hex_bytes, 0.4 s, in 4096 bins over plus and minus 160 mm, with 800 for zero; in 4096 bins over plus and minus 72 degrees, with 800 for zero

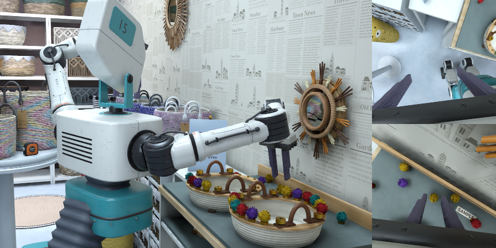R 355 387 1439, 19 97 18, 69 0 -73, 40. L -238 118 1625, 0 100 0, 70 0 -71, 128. Base. Camera 1274, 0 14 99, 100 -2 0

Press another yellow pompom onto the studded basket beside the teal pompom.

793804995800800800B04800800800800800800000800800800
